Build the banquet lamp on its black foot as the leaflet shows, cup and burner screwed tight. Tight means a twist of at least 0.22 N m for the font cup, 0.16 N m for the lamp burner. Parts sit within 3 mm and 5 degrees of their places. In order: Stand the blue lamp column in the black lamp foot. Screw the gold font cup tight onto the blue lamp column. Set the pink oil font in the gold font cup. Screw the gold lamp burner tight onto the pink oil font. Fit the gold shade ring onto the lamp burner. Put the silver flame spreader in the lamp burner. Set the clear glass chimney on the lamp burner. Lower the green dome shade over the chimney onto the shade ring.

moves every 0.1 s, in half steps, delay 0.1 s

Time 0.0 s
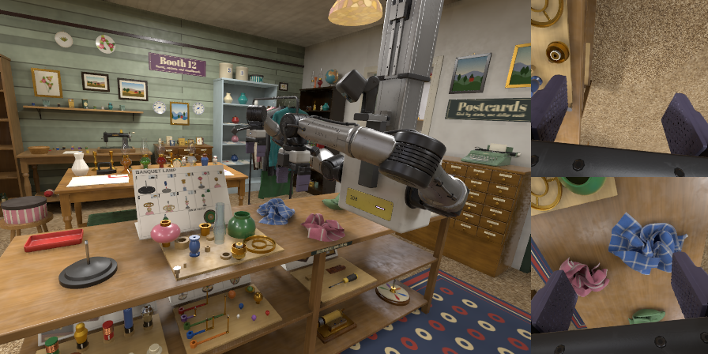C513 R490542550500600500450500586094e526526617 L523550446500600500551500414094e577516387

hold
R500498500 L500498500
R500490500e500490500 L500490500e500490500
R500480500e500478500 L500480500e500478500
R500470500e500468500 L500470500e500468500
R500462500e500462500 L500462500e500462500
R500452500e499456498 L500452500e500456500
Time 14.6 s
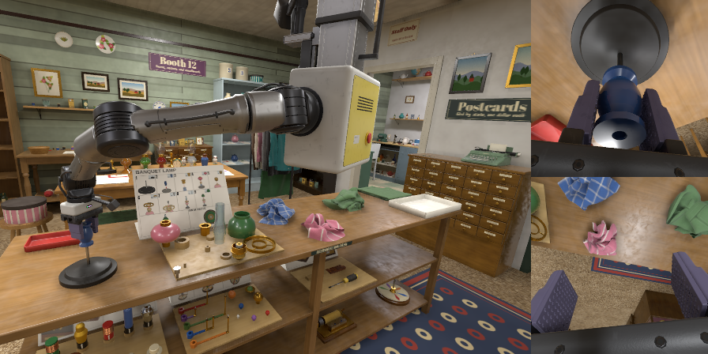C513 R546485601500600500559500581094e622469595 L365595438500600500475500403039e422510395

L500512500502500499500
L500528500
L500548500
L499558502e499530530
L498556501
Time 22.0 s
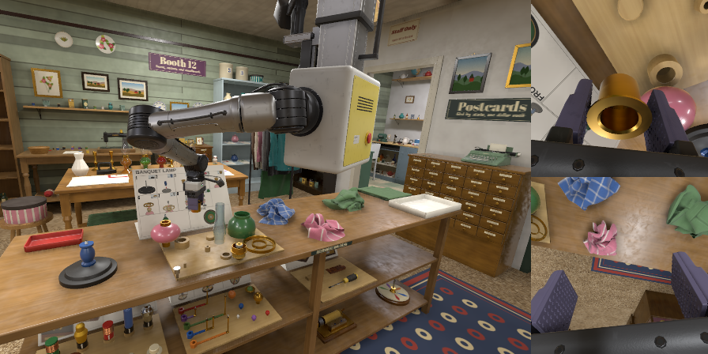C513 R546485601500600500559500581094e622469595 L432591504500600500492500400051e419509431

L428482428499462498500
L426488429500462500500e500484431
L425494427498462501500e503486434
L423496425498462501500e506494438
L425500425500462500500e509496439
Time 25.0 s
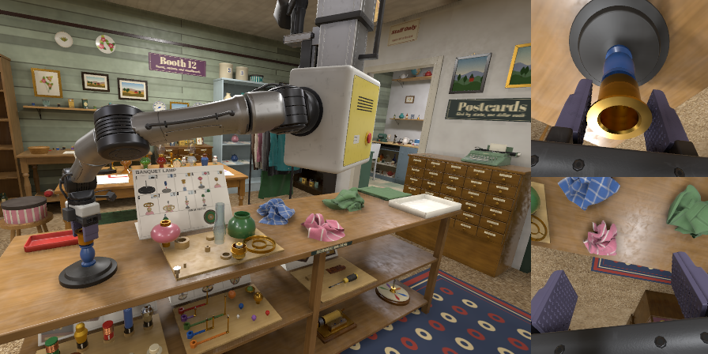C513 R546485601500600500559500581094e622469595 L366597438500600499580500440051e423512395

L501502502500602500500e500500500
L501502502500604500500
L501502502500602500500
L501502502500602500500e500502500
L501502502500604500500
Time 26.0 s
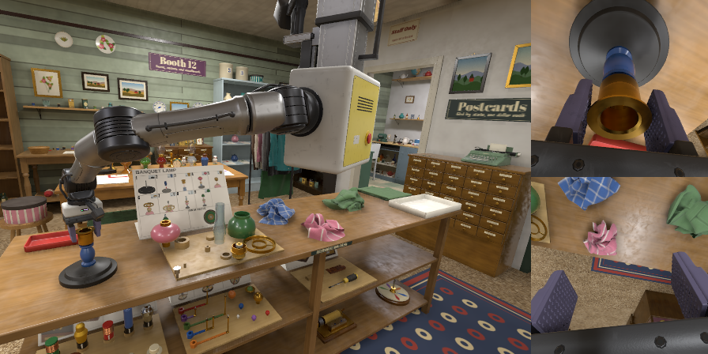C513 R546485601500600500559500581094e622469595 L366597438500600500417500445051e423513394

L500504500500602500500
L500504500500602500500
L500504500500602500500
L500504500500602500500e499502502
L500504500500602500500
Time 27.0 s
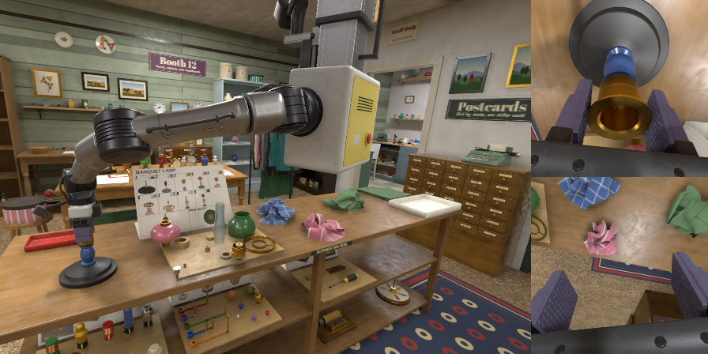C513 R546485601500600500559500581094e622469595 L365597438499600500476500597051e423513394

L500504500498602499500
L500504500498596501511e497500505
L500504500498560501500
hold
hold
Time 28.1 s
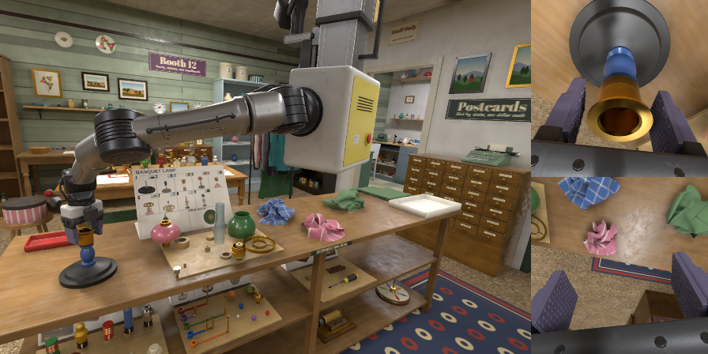C513 R546485601500600500559500581094e622469595 L365598438500600500540500592062e423513394

L500498500500408500500
L500498500500390500500e497496503
L500500500500390500500
L499500502500390500500
L500500500500388500500
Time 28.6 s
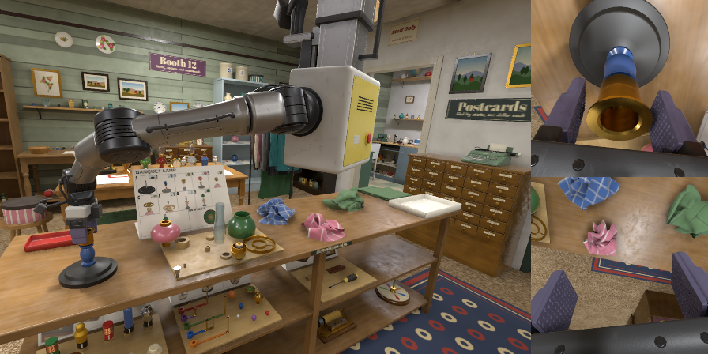C513 R546485601500600500559500581094e622469595 L365597438500600500458500591062e423513395

L500500500500388500500e500496500
L500500500500390500500
L501500502500390500500
L500500500500390500500e499496502
L499500498500390500500
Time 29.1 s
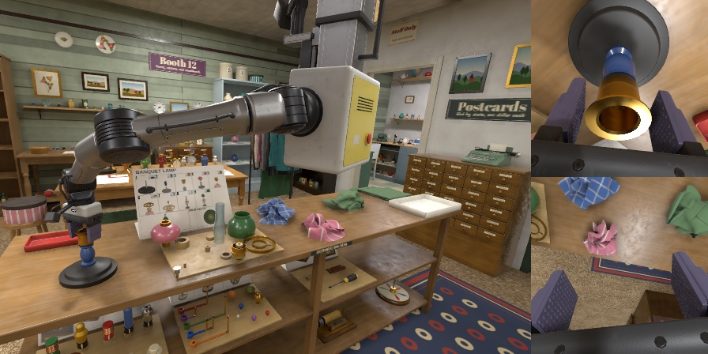C513 R546485601500600500559500581094e622469595 L366598439500600500400500509062e423513395

L498498501500390500500
L500500500500388500500
L502500501500388500500e497494503
L502500499500390500500
L498500501501390502500
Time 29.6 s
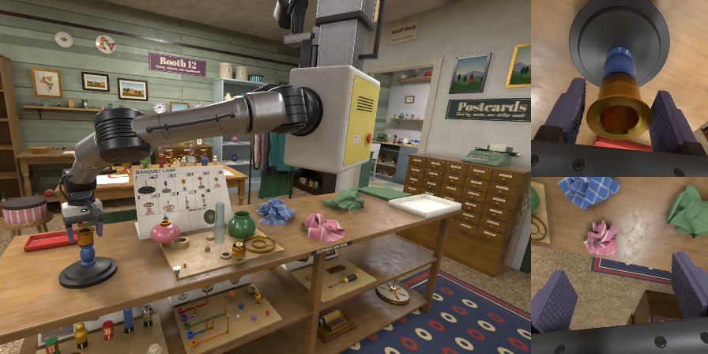C513 R546485601500600500559500581094e622469595 L366597438500600500442500419062e423512395

L500502500500390500500
L502500499500390500500e497496503
L500500500500390500500
L498498501500390500500
L500500500500390500500
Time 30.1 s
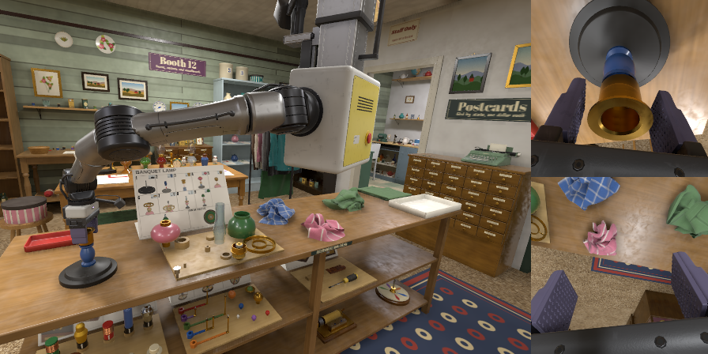C513 R546485601500600500559500581094e622469595 L365597438500600500540500408062e423512395

L500500500501388502500e498494501
L500500500501388502500
L500500500500390500500
L502500499502390499500
L500500500500396500480e501492502
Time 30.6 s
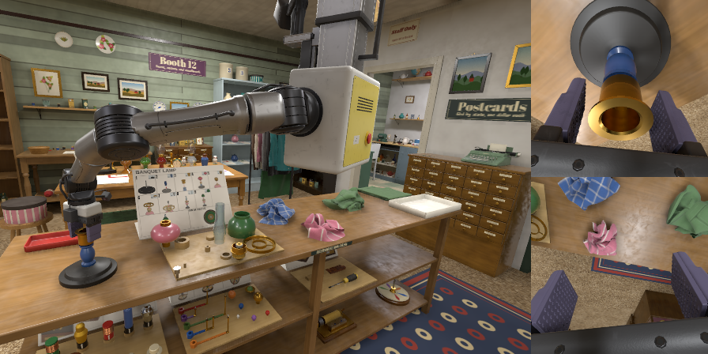C513 R546485601500600500559500581094e622469595 L365598438500600499599500488062e423512395

L499500498500426500500
L499498502500460500500
L502502499500484500500
hold
hold
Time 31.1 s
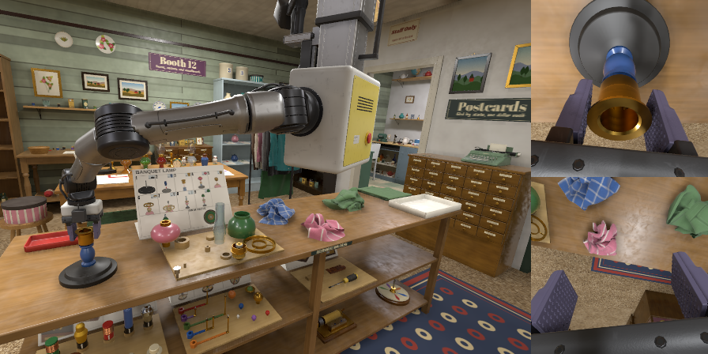C513 R546485601500600500559500581094e622469595 L365597438500600500594500535051e422511396

hold
hold
L500502500500544500500
L500504500500586500500
L500504500500604500500
L500504500500604500500e499500502
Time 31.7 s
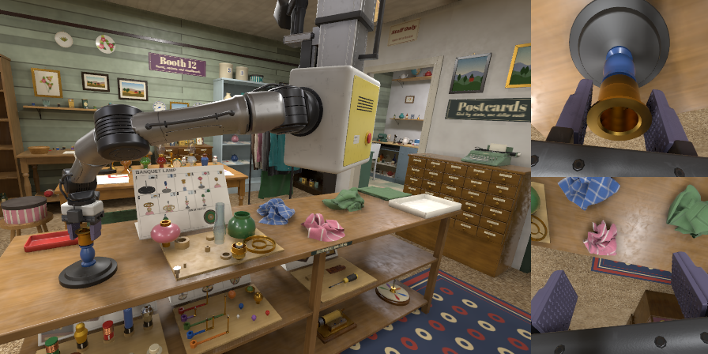C513 R546485601500600500559500581094e622469595 L366597438500600500600500495050e423512395

L500504500500606500500
L498504501500606500500
L498504501500606500500
L498504501500606500500e499502504
L498504501500606500500
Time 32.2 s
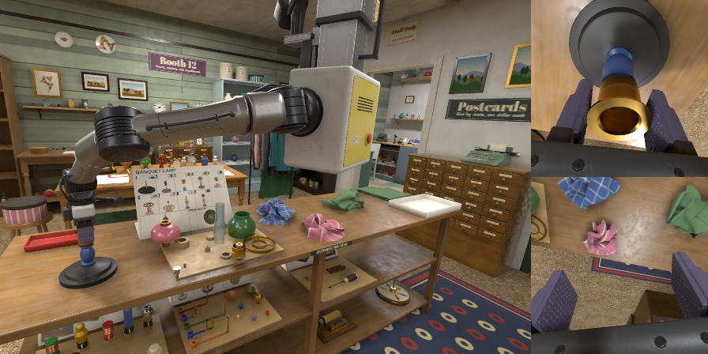C513 R546485601500600500559500581094e622469595 L366597438500600500552500414050e423512395

L498504501500606500500
L498504501498604501500
L498504501498606501500e499500504
L499504502500606500500
L501504502500606500500
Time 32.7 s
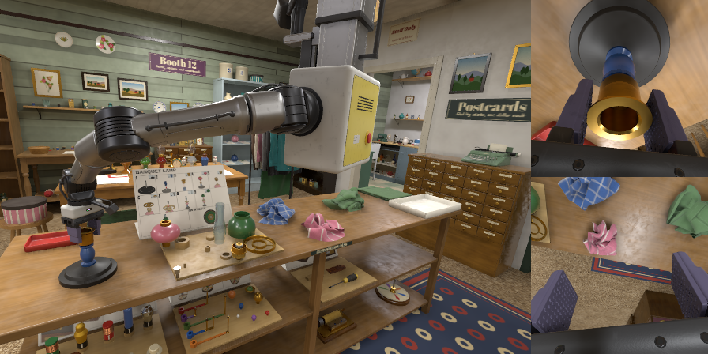C513 R546485601500600500559500581094e622469595 L365598438500600500449500414050e423512395

L501504502498606501500
L501504502498606501500e501500502
L500504500498606501500
L500504500498604501500
L500504500498604501500e501500502
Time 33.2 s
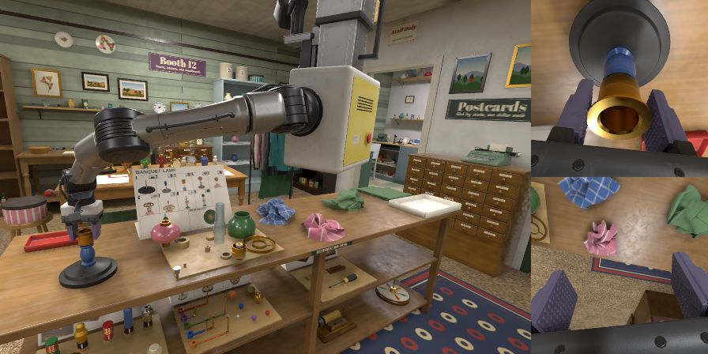C513 R546485601500600500559500581094e622469595 L366598438500600500400500494050e423513395

L500504500500606500500
L500504500500606500500
L500504500500606500500e502500499
L500504500500606500500
L500504500500606500500
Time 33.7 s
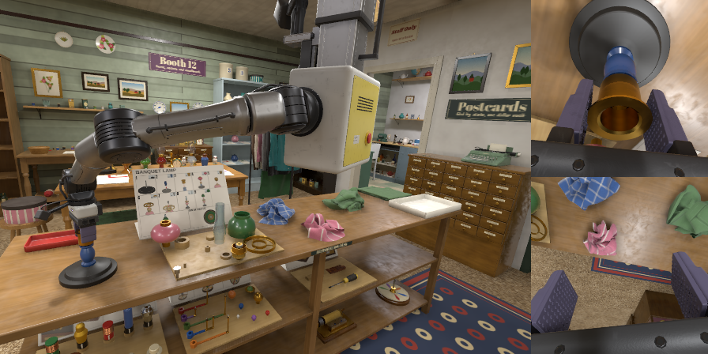C513 R546485601500600500559500581094e622469595 L366598438500600500439500579050e423513395

L500504500500606500500
L500504500500606500500e499500502
L498504501500606500500
L498504501500598500512
L498504501500562500500
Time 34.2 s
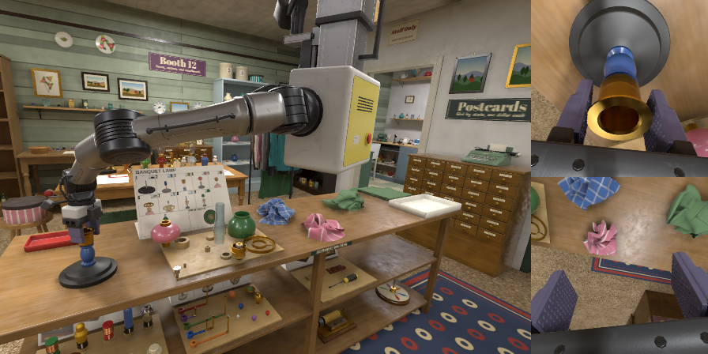C513 R546485601500600500559500581094e622469595 L366598438500600500522500598050e423514394

hold
L498504501500504500500
hold
hold
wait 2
L500498500500454500500
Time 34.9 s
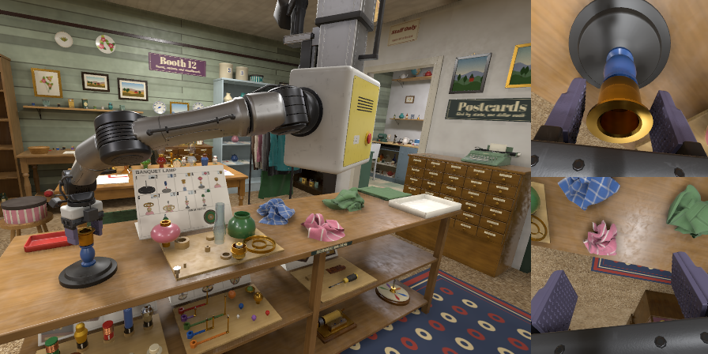C513 R546485601500600500559500581094e622469595 L365598438500600500539500592062e423514395

L502498499500408500500e498492501
L502498499500390500500
L500498500500390500500
L500500500500390500500
L500500500500390500500e499494502
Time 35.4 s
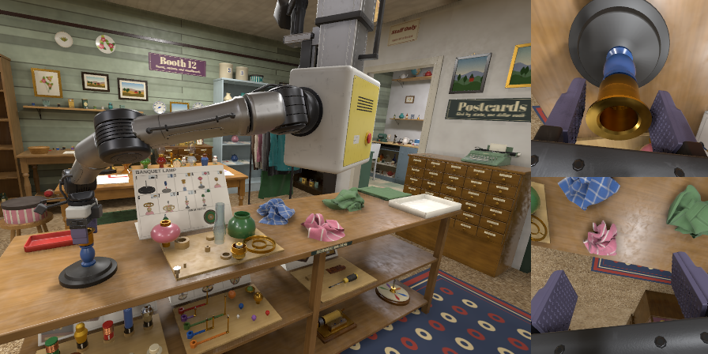C513 R546485601500600500559500581094e622469595 L366598438500600500457500590062e423514394

L500500500500390500500
L498500501500390500500
L500500500500388500500
L500500500500388500500e500496500
L500500500500390500500
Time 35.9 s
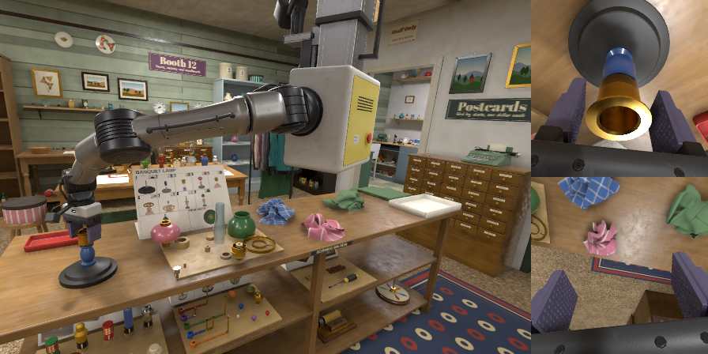C513 R546485601500600500559500581094e622469595 L365598438500600500402500519062e423513395

L501500502500390500500
L500500500500390500500e499494502
L500500500500390500500
L498498501500390500500
L502500499500390500500
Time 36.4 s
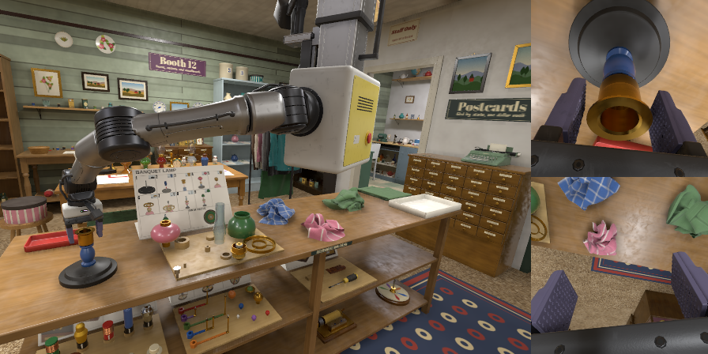C513 R546485601500600500559500581094e622469595 L365598438500600500441500419062e423513395

L502500499500390500500
L500500500500388500500e499494502
L498500501500388500500
L498500501501390502500
L502502499500390500500
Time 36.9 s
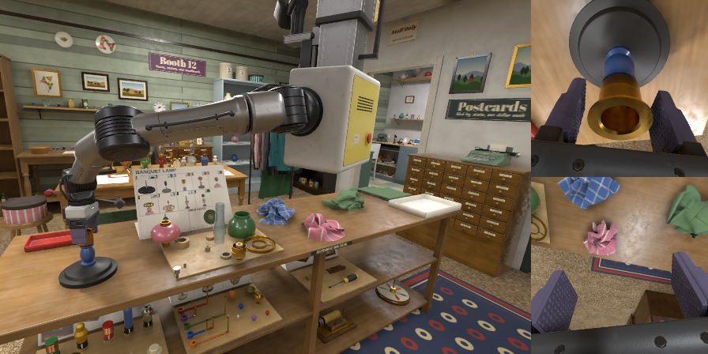C513 R546485601500600500559500581094e622469595 L365598438500600500540500408062e423512395

L502500499500390500500e497496503
L500500500500390500500
L498498501500390500500
L500500500500390500500e499498502
L500500500501396502481
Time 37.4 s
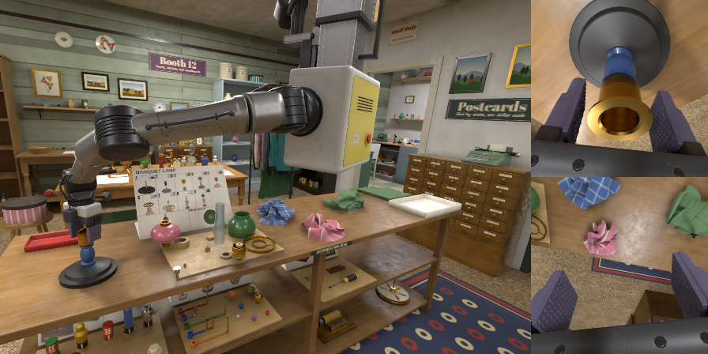C513 R546485601500600500559500581094e622469595 L365598438500600500599500488062e423512396

L500500500501426502500
L502500499500460500500
L500500500500484500500
hold
L500500500500500500500
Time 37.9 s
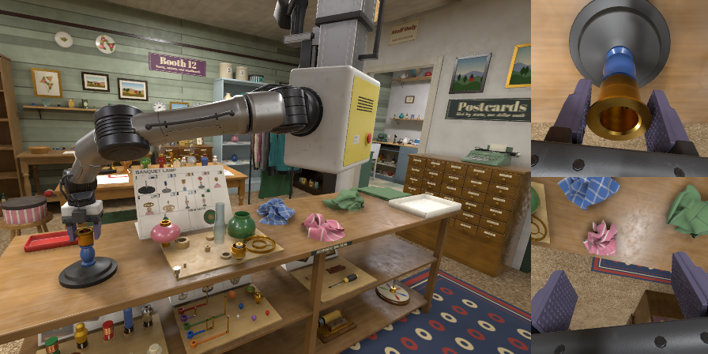C513 R546485601500600500559500581094e622469595 L366598438500600500594500535052e423512395

hold
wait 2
L500502500500544500500e499496502
L500502500500586500500
L500502500500602500500
L500504500500604500500
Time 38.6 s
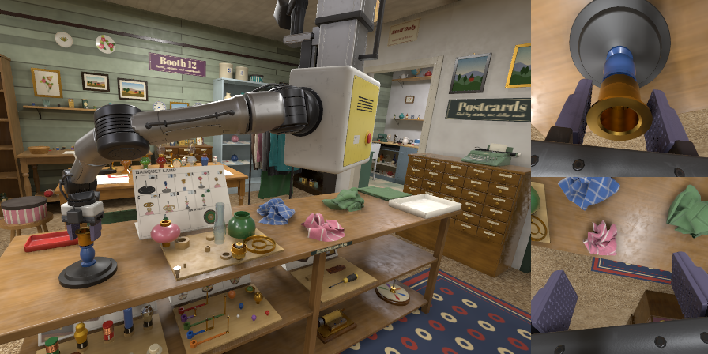C513 R546485601500600500559500581094e622469595 L366598438500600500599500485051e423512395

L500504500499604498500e499502504
L500504500499604498500
L500504500500606500500
L500504500498604501500
L500504500498604501500e501500502
